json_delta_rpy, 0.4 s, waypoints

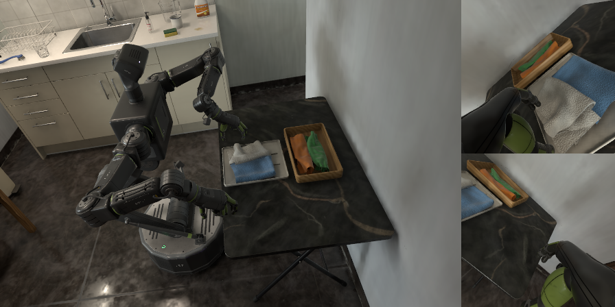R 358 -510 179, 0 0 -100, 99 16 0, 80, tips 15 -1 124, 24 94 126, 7 94 125, -10 41 66, -21 39 59. L 401 -33 103, 0 0 -100, -100 0 0, 71, tips 15 -4 124, 23 -89 125, 6 -90 125, -10 -41 66, -21 -39 60. Base. Camera 525 -1177 1029, -10 74 -66, 99 0 -15

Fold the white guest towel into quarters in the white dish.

{"right": {"position": {"x": 3.8, "y": 10.3, "z": -0.7}, "rotation": {"roll": 0.2, "pitch": -0.2, "yaw": 2.0}, "grip": 0.80, "thumb": {"thumb_x": 0.0, "thumb_y": 6.5, "thumb_z": 0.0}, "index": {"index_x": 0.0, "index_y": -5.4, "index_z": 0.0}, "middle": {"middle_x": 0.0, "middle_y": -5.9, "middle_z": 0.0}, "ring": {"ring_x": 0.0, "ring_y": 0.0, "ring_z": 0.2}, "little": {"little_x": 0.1, "little_y": 0.5, "little_z": 0.1}}, "left": {"position": {"x": 0.1, "y": 3.6, "z": 7.5}, "rotation": {"roll": -0.3, "pitch": 0.0, "yaw": -1.7}, "grip": 0.70, "thumb": {"thumb_x": 0.0, "thumb_y": -6.0, "thumb_z": 0.0}, "index": {"index_x": 0.0, "index_y": 6.4, "index_z": 0.0}, "middle": {"middle_x": 0.0, "middle_y": 6.0, "middle_z": 0.0}, "ring": {"ring_x": 0.0, "ring_y": -0.2, "ring_z": -0.6}, "little": {"little_x": -0.2, "little_y": 0.0, "little_z": -0.3}}, "base": {"forward": 0.0, "left": -0.2, "turn_left": 0.0}}
